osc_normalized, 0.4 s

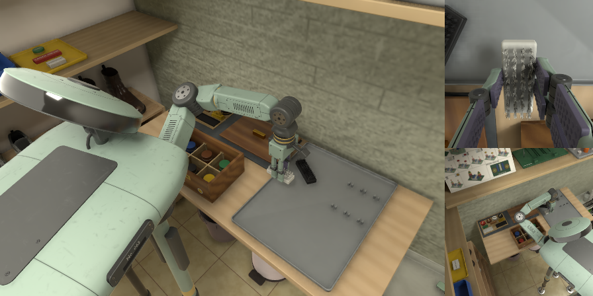R 503 -320 109, 0 -1 -100, -95 32 -1, 35. Base. Camera -162 -470 864, 64 35 -69, 41 -91 -8

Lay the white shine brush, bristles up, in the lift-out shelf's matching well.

[0.282, 0.498, 0.174, 0.000, 0.005, 0.015, 0.58, 0.000, 0.000, 0.000]
